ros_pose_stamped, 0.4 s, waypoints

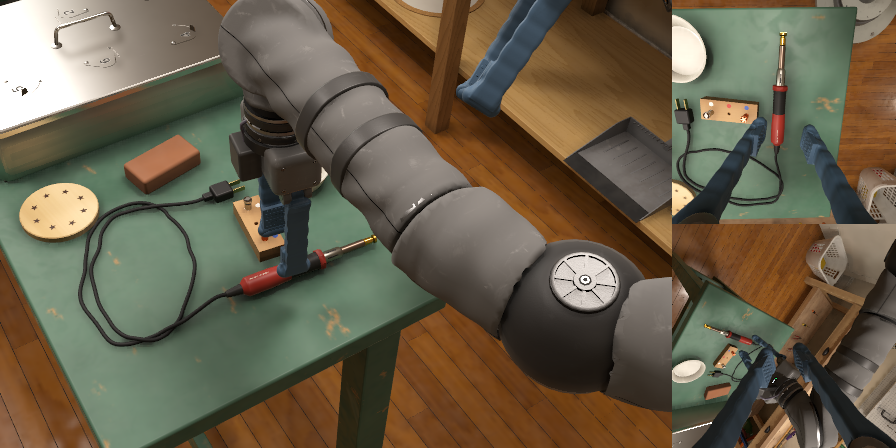R 520 28 1157, 30 62 -73, -26 79 56, 24. L 684 88 952, -2 0 -100, -67 74 1, 44. Camera 451 641 1627, 21 -65 -73, -94 -34 4
right_pose: {position: {x: 0.5197, y: 0.0285, z: 1.1568}, orientation: {x: -0.075, y: 0.926, z: 0.317, w: 0.190}}
right_gripper: {position: 0.0241}
left_pose: {position: {x: 0.6845, y: 0.0876, z: 0.9525}, orientation: {x: 0.362, y: -0.932, z: -0.001, w: 0.008}}
left_gripper: {position: 0.0440}

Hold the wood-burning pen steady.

right_pose: {position: {x: 0.5196, y: 0.0349, z: 1.1600}, orientation: {x: -0.077, y: 0.923, z: 0.324, w: 0.194}}
left_pose: {position: {x: 0.6925, y: 0.0867, z: 0.9495}, orientation: {x: 0.410, y: -0.912, z: -0.001, w: 0.002}}
